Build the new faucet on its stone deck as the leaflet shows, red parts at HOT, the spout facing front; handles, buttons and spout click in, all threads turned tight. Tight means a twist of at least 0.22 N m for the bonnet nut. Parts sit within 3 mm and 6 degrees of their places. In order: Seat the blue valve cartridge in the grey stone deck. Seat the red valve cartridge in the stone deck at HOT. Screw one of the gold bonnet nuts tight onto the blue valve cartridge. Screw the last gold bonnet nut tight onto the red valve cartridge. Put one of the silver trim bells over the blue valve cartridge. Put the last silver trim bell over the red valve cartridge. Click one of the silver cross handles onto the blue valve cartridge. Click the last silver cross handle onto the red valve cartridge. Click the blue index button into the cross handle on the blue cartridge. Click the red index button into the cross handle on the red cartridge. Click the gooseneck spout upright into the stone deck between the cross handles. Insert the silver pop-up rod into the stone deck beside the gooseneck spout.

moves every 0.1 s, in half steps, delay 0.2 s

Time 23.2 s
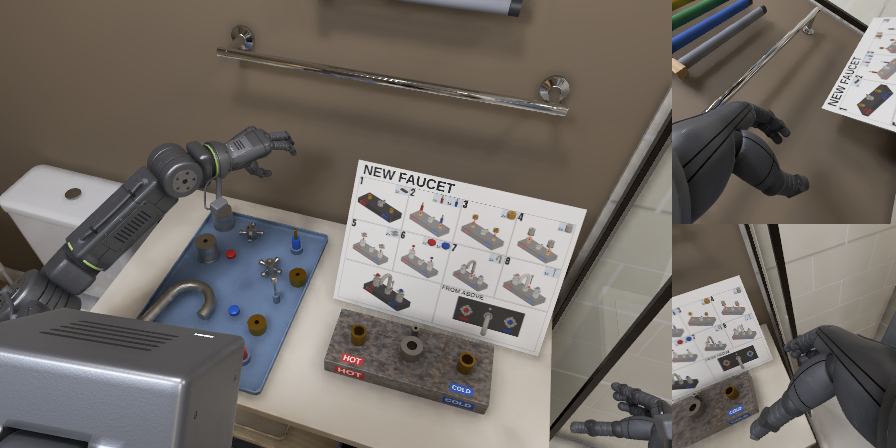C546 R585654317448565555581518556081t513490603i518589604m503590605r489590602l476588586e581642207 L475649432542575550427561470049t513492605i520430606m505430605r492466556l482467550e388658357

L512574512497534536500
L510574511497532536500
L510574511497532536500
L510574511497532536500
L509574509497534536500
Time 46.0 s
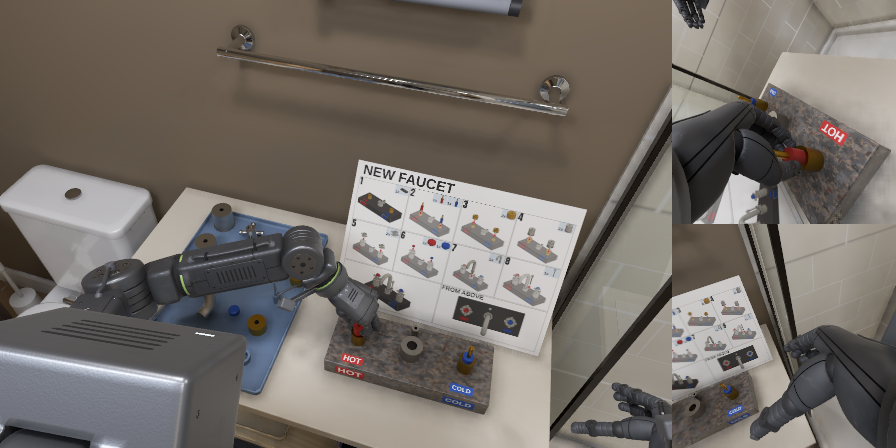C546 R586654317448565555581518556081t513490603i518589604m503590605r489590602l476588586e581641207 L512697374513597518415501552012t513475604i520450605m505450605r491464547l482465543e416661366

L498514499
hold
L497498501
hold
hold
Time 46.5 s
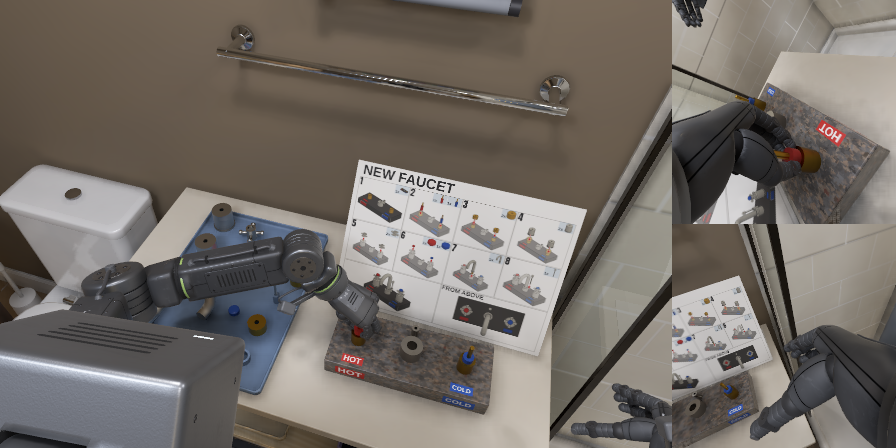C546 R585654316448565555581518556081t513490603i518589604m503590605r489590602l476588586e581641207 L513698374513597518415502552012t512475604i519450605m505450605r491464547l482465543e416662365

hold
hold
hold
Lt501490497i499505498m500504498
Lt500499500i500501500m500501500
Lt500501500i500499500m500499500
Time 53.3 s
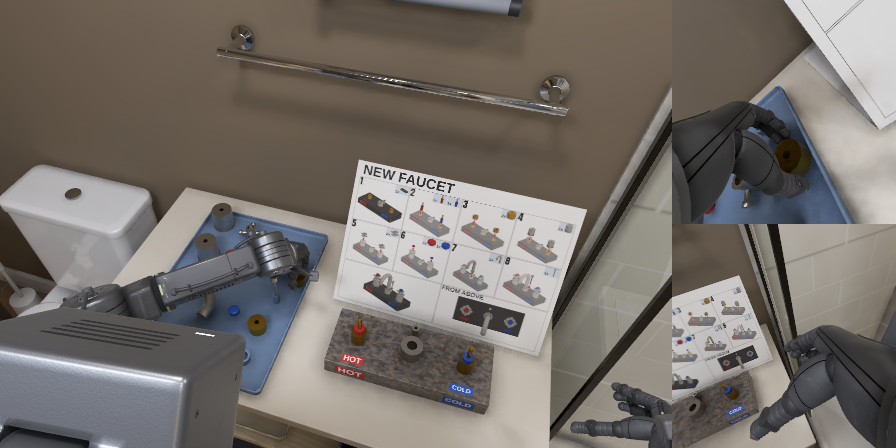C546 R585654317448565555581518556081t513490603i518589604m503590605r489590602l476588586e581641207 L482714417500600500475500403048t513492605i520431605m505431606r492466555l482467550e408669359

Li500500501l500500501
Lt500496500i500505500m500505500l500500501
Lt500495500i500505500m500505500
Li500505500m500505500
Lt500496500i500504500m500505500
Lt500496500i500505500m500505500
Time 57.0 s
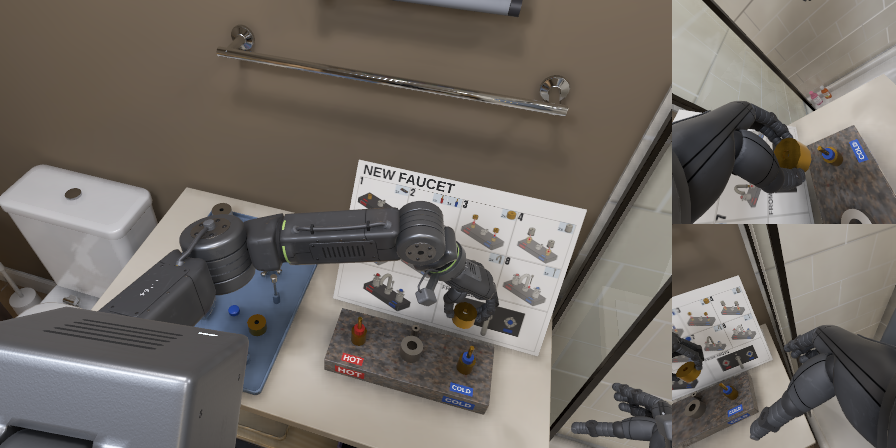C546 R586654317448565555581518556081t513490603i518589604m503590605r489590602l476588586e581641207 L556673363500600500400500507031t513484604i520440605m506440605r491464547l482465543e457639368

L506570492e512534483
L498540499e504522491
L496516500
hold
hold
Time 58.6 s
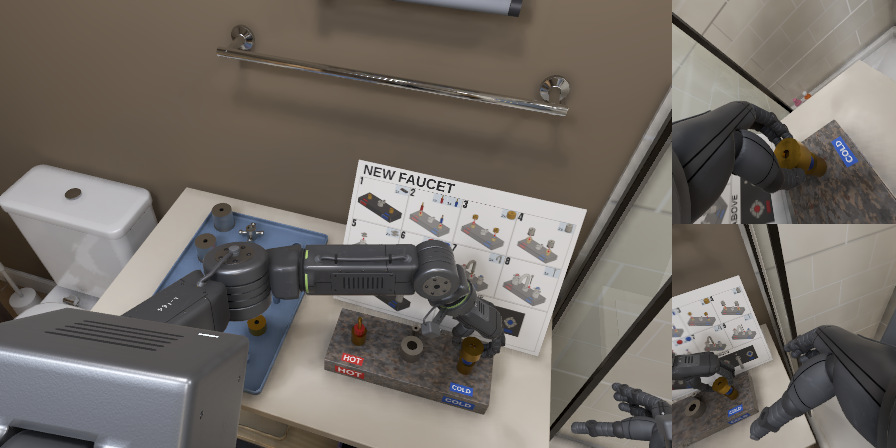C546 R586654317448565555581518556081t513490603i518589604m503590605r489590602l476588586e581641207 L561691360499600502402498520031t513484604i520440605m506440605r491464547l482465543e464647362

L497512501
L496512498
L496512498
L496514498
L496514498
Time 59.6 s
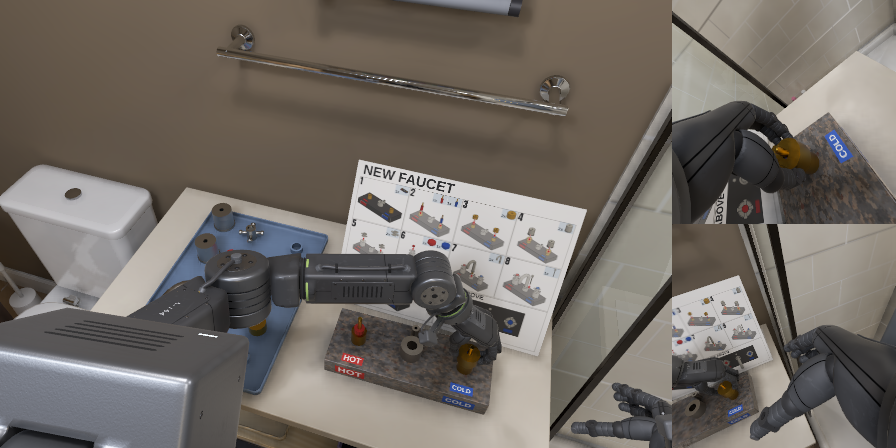C546 R586654317448565555581518556081t513490603i518589604m503590605r489590602l476588586e581641207 L561697360499600502402498520031t513484604i520440605m506440605r491464547l482465543e464650361

L496506500t500481496i499508499m499508498r500499500
L497498501
hold
hold
hold
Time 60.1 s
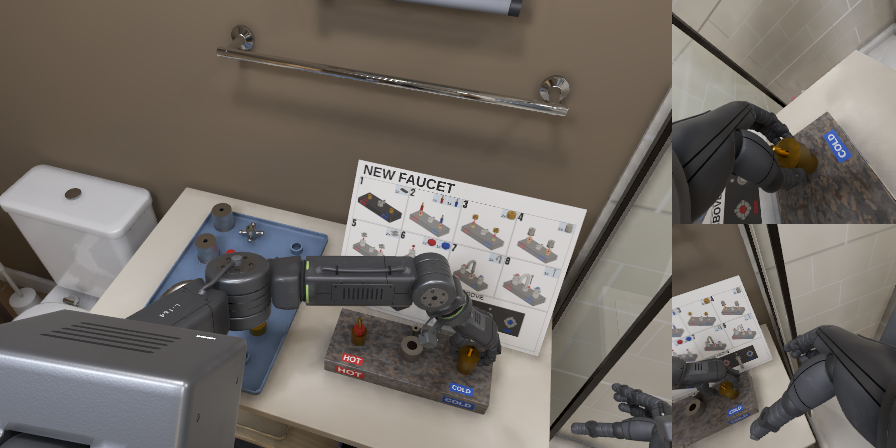C546 R586654317448565555581518556081t513490603i518589604m503590605r489590602l476588586e581641207 L561698360499600502402499520031t514483604i520440605m505440605r491464547l482465543e465651360

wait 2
L498504499498500499500t499489498i499505499m500505499
L501508498497500497500t500498500i500501500m500501500
L505510498t500501500i500499500m500499500
L513508499496500498500t500501500i500498500m500498500
L528502506498500499500t500501500i500497500m500497500
L543498513t500500499i500497500m500497500
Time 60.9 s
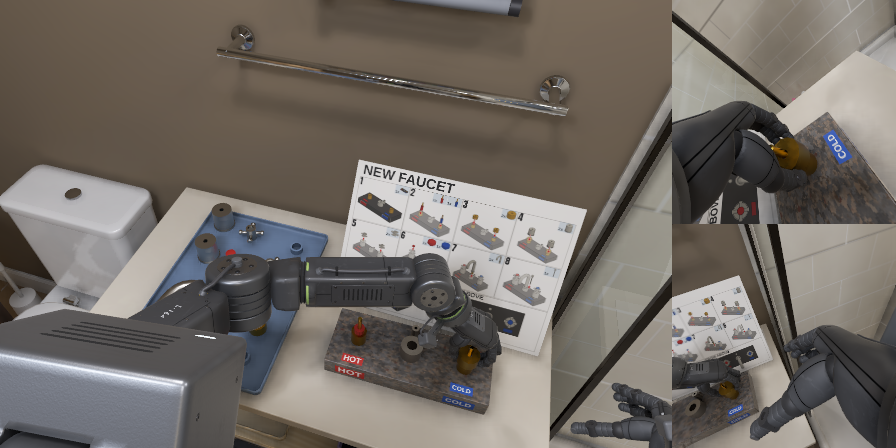C546 R585654317448565555581518556081t513490603i518589604m503590605r489590602l476588586e581641207 L561699360500600501402500520034t514487605i521440605m505440605r491464547l482465543e465651360

L549498513t499501500i500492500m500493500r500501502l500500501
L548498506t498501500i500488500m500488500l500501503
L544498489t500499500i499489500m500489500r500502506l501502504
L538496475r500501503l501501504e541478472
L522496462t506496501l500500503e520478489
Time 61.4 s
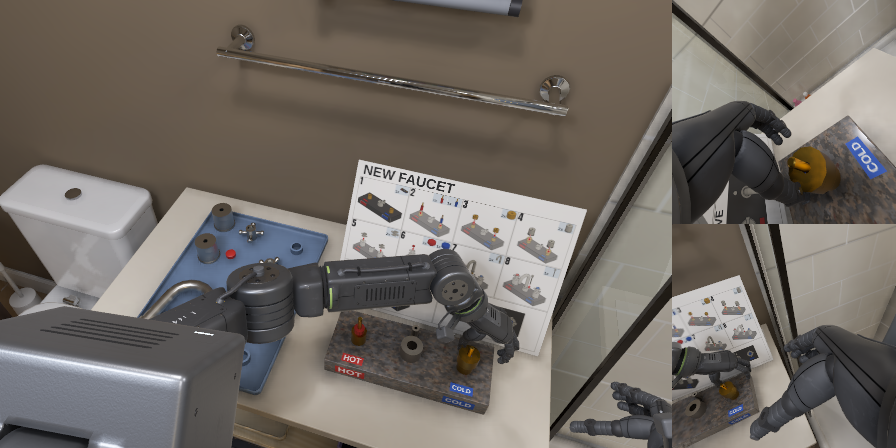C546 R585654317448566554581518556081t513490603i518589604m503590605r489590602l476588586e581641207 L569700362500600500402500520059t509501604i521429606m505429606r492465549l482466545e474650354

L504496453t510496501r500500502l500500502e499482508
L482496457t514497502r500500503e476492524
L463498466t516503501r500500502l500500501e463500534
L453500487t514509501r500500502l500500501
L452502509t508512499
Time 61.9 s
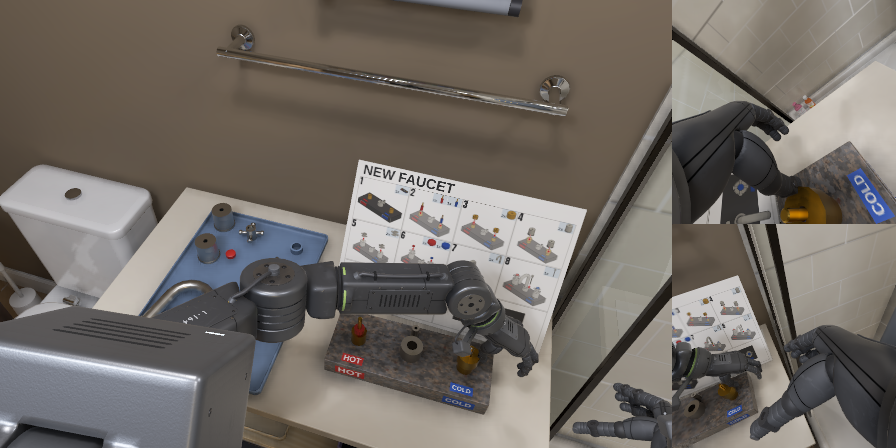C546 R586654317448565555581518556081t513490603i518589604m503590605r489590602l476588586e581641206 L573699355500600500402500521050t509487605i520425606m505425605r492466554l482467549e477646353

L463502527t501512499
L477502536t498510499r500501501l501500501
L495500535t494508499
L509498533t491504500
L522498525t490500500
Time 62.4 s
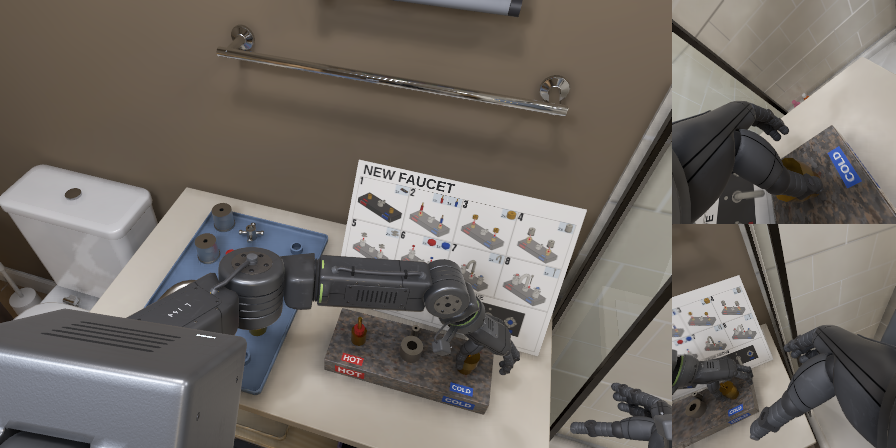C546 R585654317448565555581518556081t513490603i518589604m503590605r489590602l476588586e581641207 L566699358500600500402500520064t524501604i520425606m505425605r492466555l482467550e470647358

L532498517t489495501
L537498497t490491501
L537496477t494489501
L524496461t500489501
L506496452t505491501
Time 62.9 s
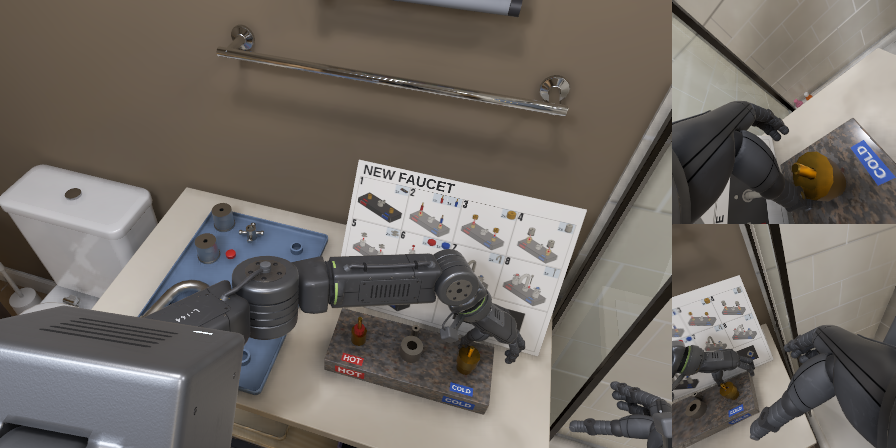C546 R585654317448566554581518556081t513490603i518589604m503590605r489590602l476588586e581641207 L571700362500600500402500520067t507505603i520425606m505425605r492467556l482467550e476646354

L482496457t510493501
L465498466t513499501
L453500487t513506501e458502536
L453502507t511512501
L462502527t505515500
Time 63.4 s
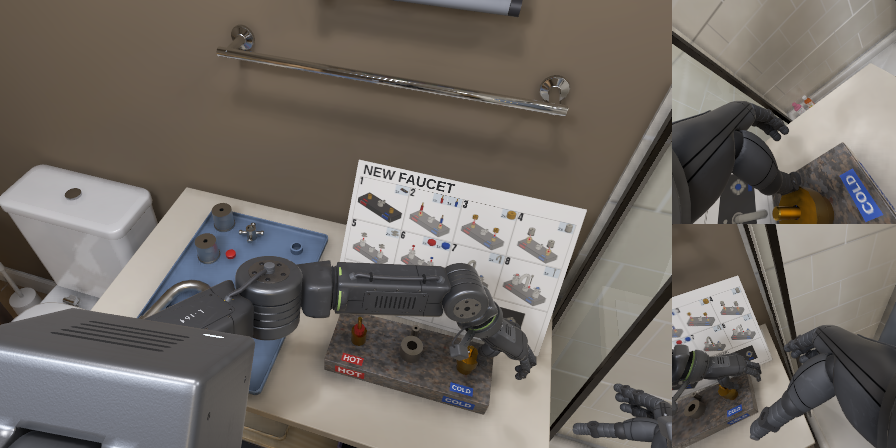C546 R586654316448565555581518556081t513490603i518589604m503590605r489590602l476588586e581641206 L572699354500600500402500521046t511484604i520425606m505425605r492467556l482467550e476646354

L471502535t498516500
L465502533t495513499
L458502525t491508499
L462500511t491502500
Lt494495501
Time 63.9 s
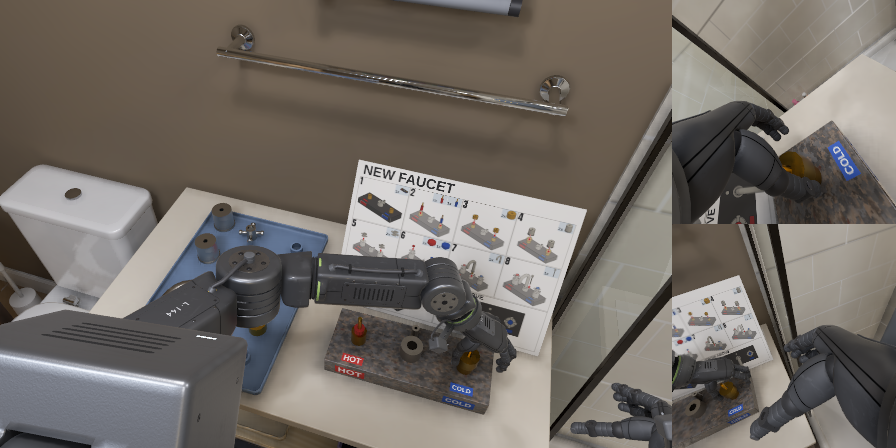C546 R586654317448565555581518556081t513490603i518589604m503590605r489590602l476588586e581641207 L564700359500600500402500520065t520502604i520425606m505425605r492467556l482467550e469646359

Lt497494501
Lt499494501
Lt500497500
L497500501
hold
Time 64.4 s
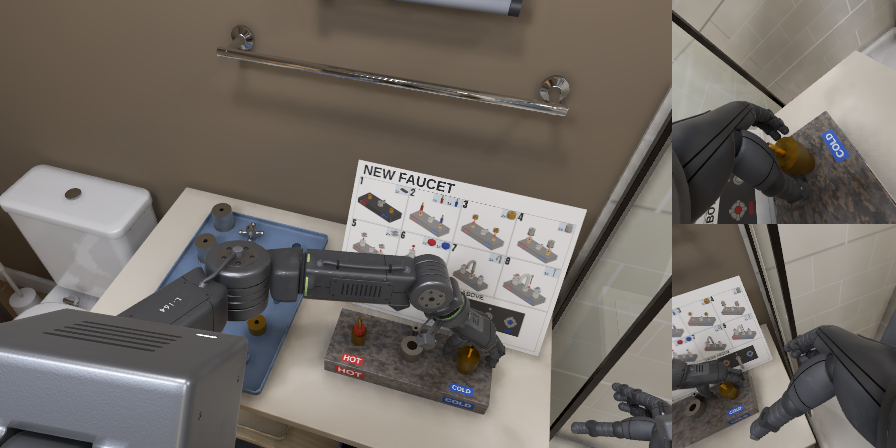C546 R586654317448565555581518556081t513490603i518589604m503590605r489590602l476588586e581641207 L561700360500600500402500520061t513498605i520425606m505425605r492467556l482467550e464647362

hold
L517496488
L533494480
L535494492
L524494511
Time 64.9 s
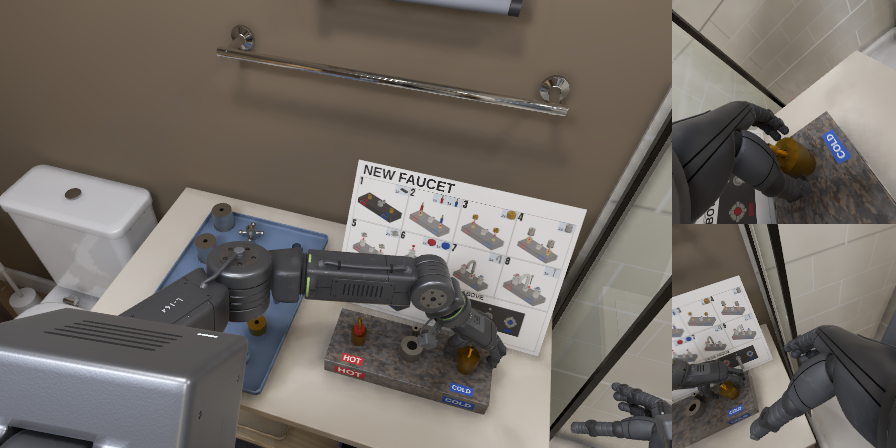C546 R585654317448565555581518556081t513490603i518589604m503590605r489590602l476588586e581641207 L562700359500600500402500520060t513497604i520425606m505425605r492467556l482467550e465647362

L520496524
L526496525t497492501
L536496512t496490501
L540496494t497489501
L534496474t501488501
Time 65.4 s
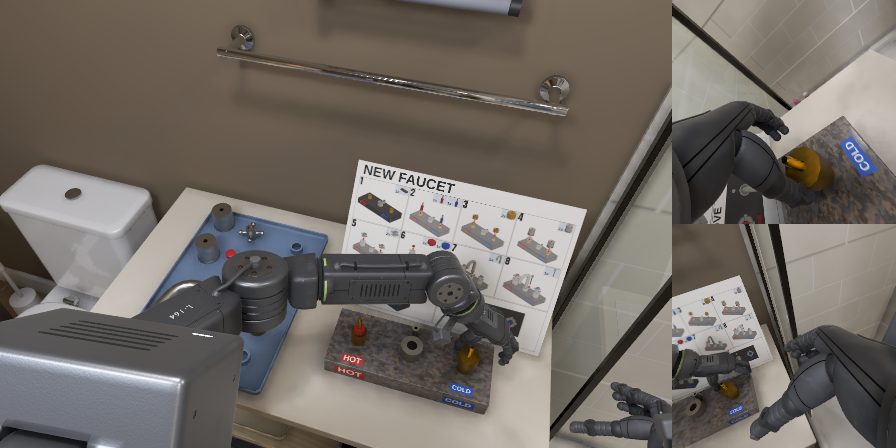C546 R585654317448566554581518556081t513490603i518589604m503590605r489590602l476588586e581641207 L567699362500600500402500520067t512504604i520425606m505425605r492467556l482467550e472647357

L521496459t505488501
L499496453t508491501
L478498457t511497501e474500523
L461500476t511503501e461502533
L452500494t509508500e456500535
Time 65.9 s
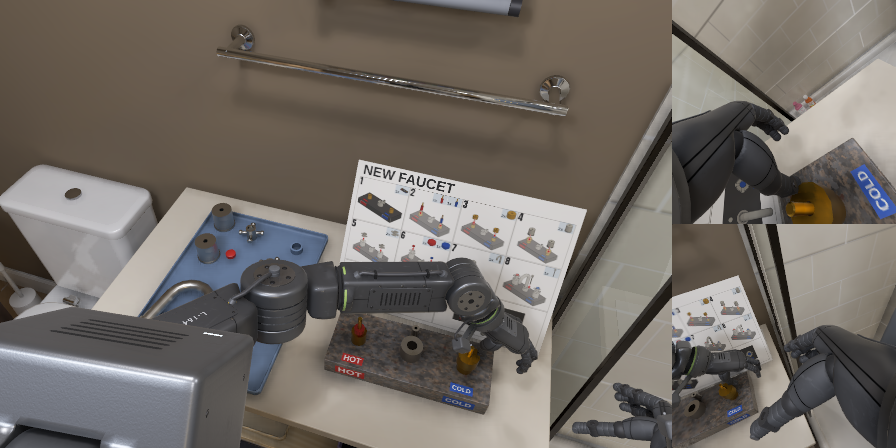C546 R586654317448565555581518556081t513490603i518589604m503590605r489590602l476588586e581641206 L573699357500600500402500521049t507486604i520425606m505425605r492467556l482467550e478646352

L457502513t505512500e462502527
L465502528t500514500
L483502538t495515500
L497500540t494513499
L515498535t491508499
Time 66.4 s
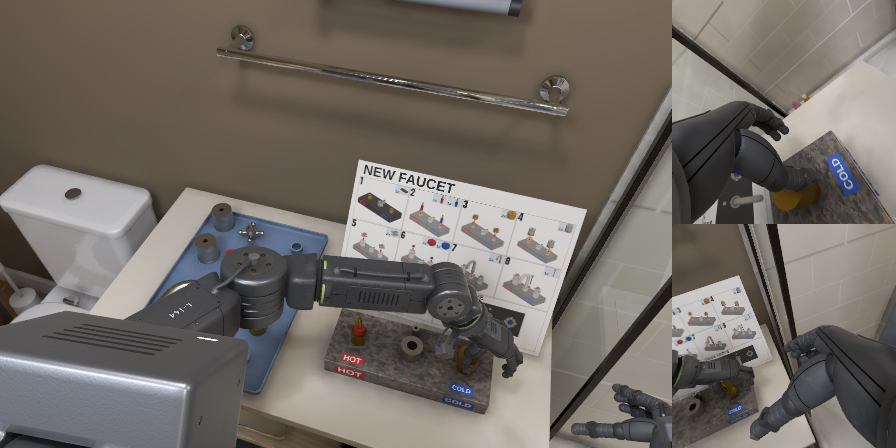C546 R586654316448565555581518556081t513490603i518589604m503590605r489590602l476588586e581641207 L566699356500600500402500520055t525493604i520425606m505425605r492467556l482467550e470646358

L527498528501498498500t490501500
L539496526501486498500t488495501
L539496524501470498500t488490501
L504496520500458500500t492488501
L459498512502452501500t497491500
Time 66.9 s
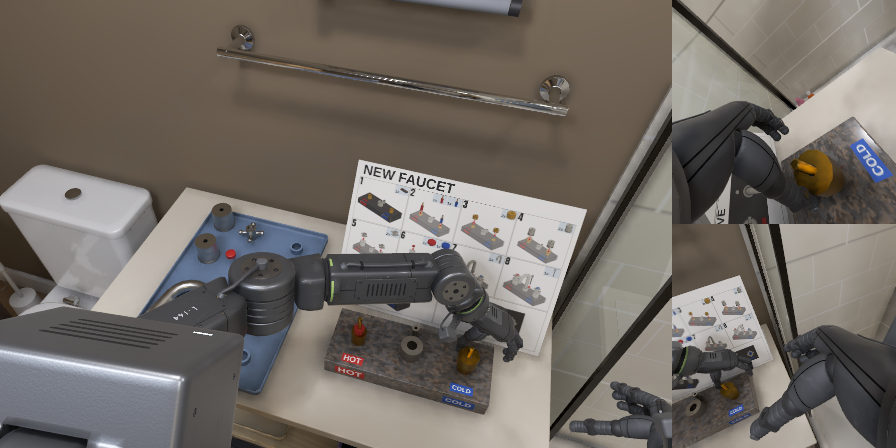C546 R585654317448566554581518556081t513490603i518589604m503590605r489590602l476588586e581641207 L570699364500600500401500516069t512507603i520425606m505425605r492467556l482467550e474646355

L427498487500450500500t502496501
L420502464501448498500t505499501e424486556
L444502459498432499500
L471502472498414499500
L493498486498398499500
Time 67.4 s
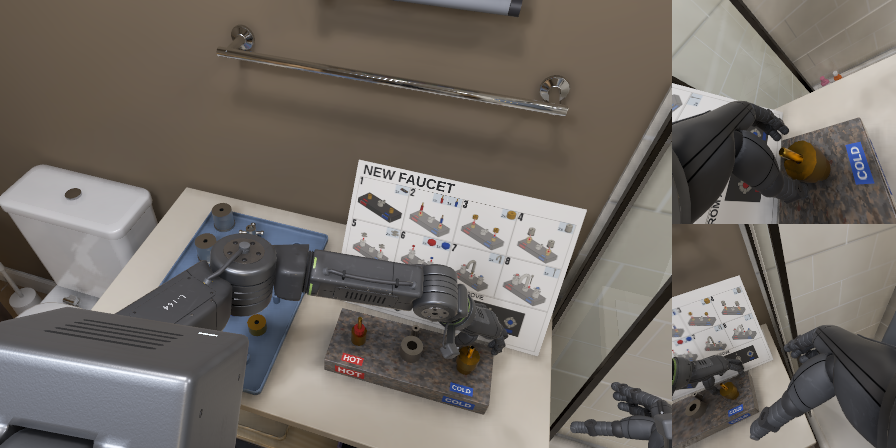C546 R585654317448566554581518556081t513490603i518589604m503590605r489590602l476588586e581641207 L562699362500600501402500482059t511497605i520425606m505425605r492467556l482467550e466643362

L500498496500398500500
L498498499501424498500
hold
L496498500500484500500
Le511492496
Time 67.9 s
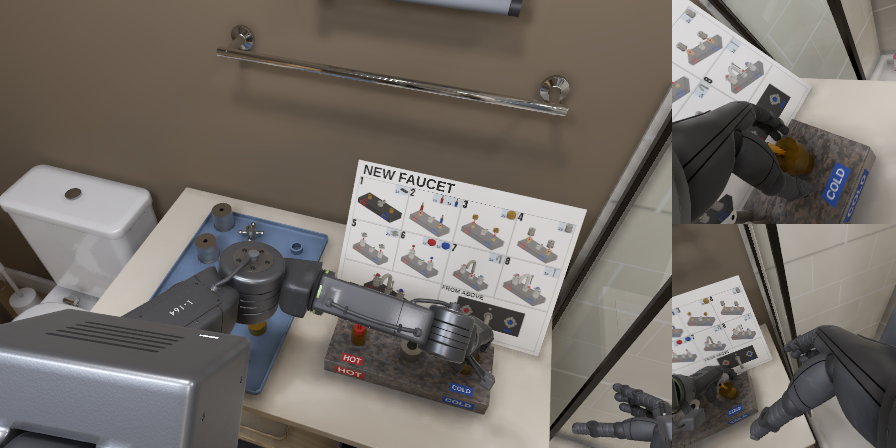C546 R586654317448565555581518556081t513490603i518589604m503590605r489590602l476588586e581641207 L561700360501600500431500428059t512497605i520425606m505425605r492467556l482467550e469645360

L498498499
hold
hold
hold
Lt500497500i500504500m500505500
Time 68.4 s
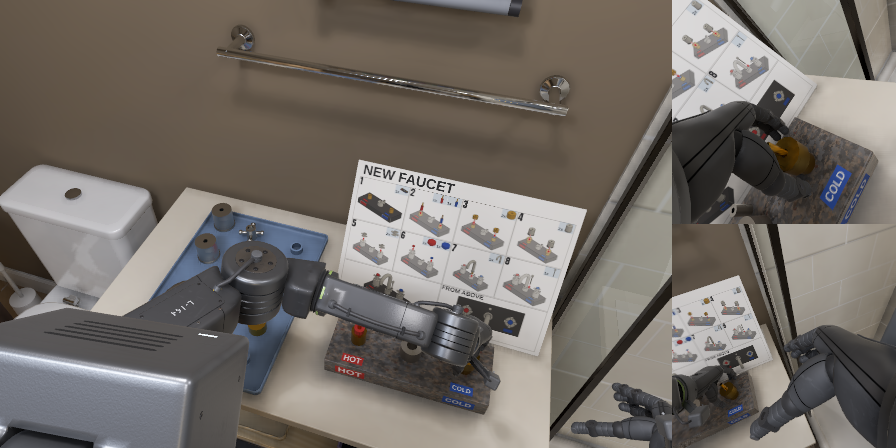C546 R586654317448565555581518556081t513490603i518589604m503590605r489590602l476588586e581641207 L560700360500600500433500425059t512497605i520425606m505425605r492467556l482467550e470644359

hold
Li500504500m500505500
Lt500497500i500504500m500505500
Lt500497500i500504500m500505500
Li500504500m500505500
Lt500497500i500505500m500505500
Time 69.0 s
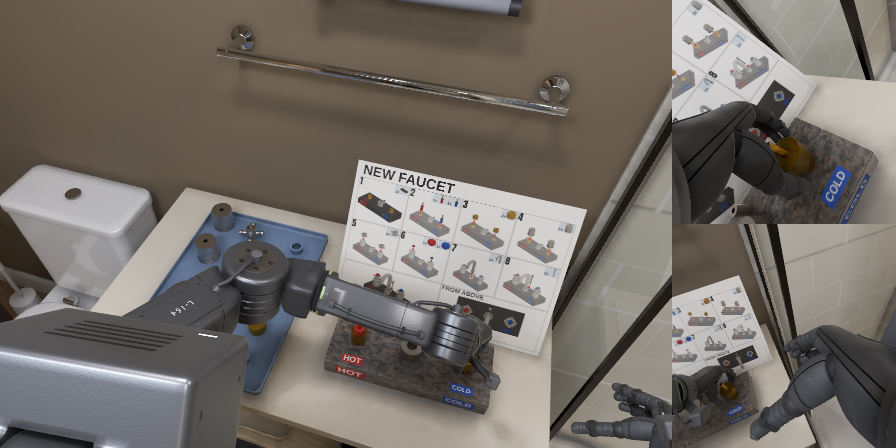C546 R586654317448565555581518556081t513490603i518589604m503590605r489590602l476588586e581641207 L560700360500600500433500425051t512494605i520430606m505431605r492467556l482467550e470644359

Lt500497500i500505500m500505500
Lt500496500i500505500m500505500
Lt500496500i500505500m500505500
Lt500496500i500506500m500506500
Lt500495500i500506500m500500499
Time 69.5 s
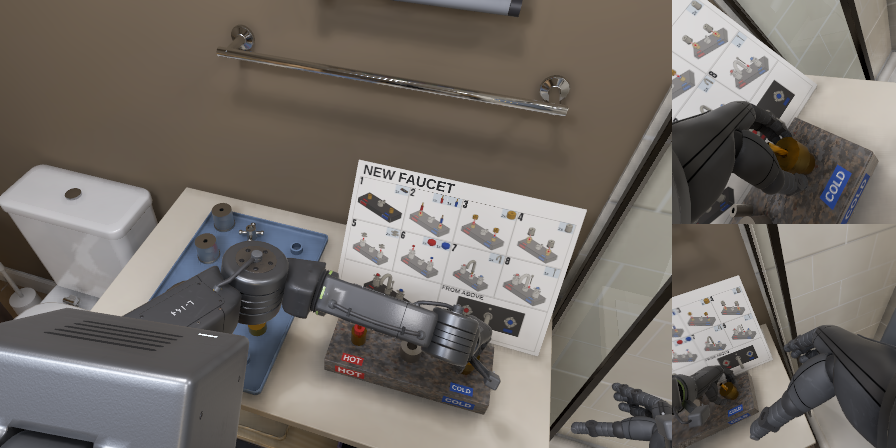C546 R586654317448565555581518556081t513490603i518589604m503590605r489590602l476588586e581641207 L560700360500600500433500425039t512489605i520437606m505438606r492467556l482467550e470644359

Lt500495500i500500499
Lt501493499i500505499m500505499
Lt502478494i499513496m500514496r500500498l500500498
Lt504465487i498521494m499520493
Lt504461483i497523492m499522490r500500497
Lt505461483i497523492m499522490l501500498
Li497523492r500500498
